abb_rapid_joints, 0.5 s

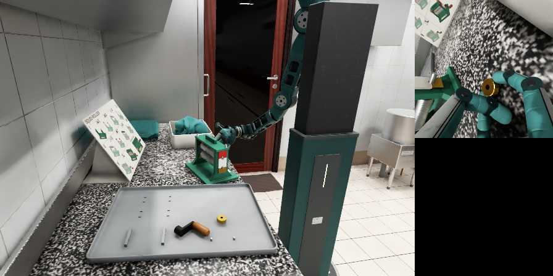R joints -39 6 44 112 -75 45, 216 380 864, -19 81 -56, 14 -54 -83, 36, tips 0 29 106, 22 13 152, -21 12 153. Torso joints 832. Base. Camera -971 631 1358, 93 -18 -33, -19 -98 1
MoveAbsJ [-39.3,5.6,44.2,111.7,-74.8,45.2], vmax, fine, tool0;
g_MoveTo 36.1;
Set_thumb [0.0,29.2,106.3];
Set_index [22.2,12.8,151.5];
Set_middle [-21.0,12.1,153.0];
Set_torso [832.2];
Set_base [0.0,0.0,0.0];

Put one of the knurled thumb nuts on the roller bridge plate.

MoveAbsJ [-39.4,5.7,43.9,111.8,-74.8,45.0], vmax, fine, tool0;
g_MoveTo 47.2;
Set_thumb [0.0,29.0,105.9];
Set_index [25.2,14.4,152.6];
Set_middle [-30.2,17.3,154.6];
